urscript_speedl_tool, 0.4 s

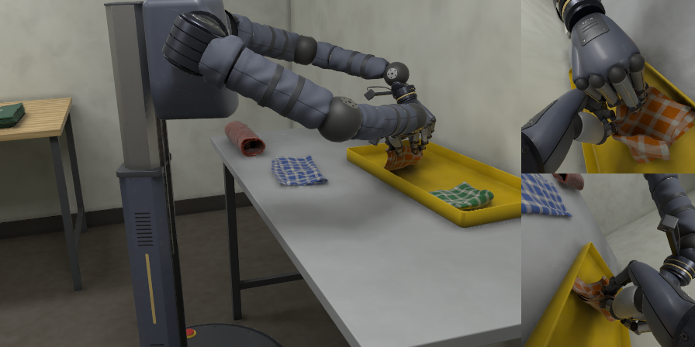R 372 452 1508, 28 85 44, -32 -34 88, 0, tips 14 35 125, 24 47 125, 7 50 127, -10 43 56, -22 42 51. L 436 451 1530, 17 97 16, -30 -10 95, 0, tips 18 -37 125, 25 -51 126, 6 -48 125, -10 -43 56, -22 -42 51. Base. Camera 530, -1 32 95, 100 4 0

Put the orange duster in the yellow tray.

speedl(in_tool([0.009, -0.152, 0.008, 0.20, 0.01, -0.09]), a=5) # right
rq_move(255) # right
set_thumb([0.000, 0.000, 0.000]) # right
set_index([0.000, 0.000, 0.000]) # right
set_middle([0.000, 0.000, 0.000]) # right
set_ring([0.000, 0.000, 0.000]) # right
set_little([0.000, 0.000, 0.000]) # right
speedl(in_tool([0.010, -0.146, 0.046, 0.10, -0.01, -0.02]), a=5) # left
rq_move(255) # left
set_thumb([0.000, 0.000, 0.000]) # left
set_index([0.000, 0.000, 0.000]) # left
set_middle([0.000, 0.000, 0.000]) # left
set_ring([0.000, 0.000, 0.000]) # left
set_little([0.000, 0.000, 0.000]) # left
set_base([0.000, 0.000, 0.000])
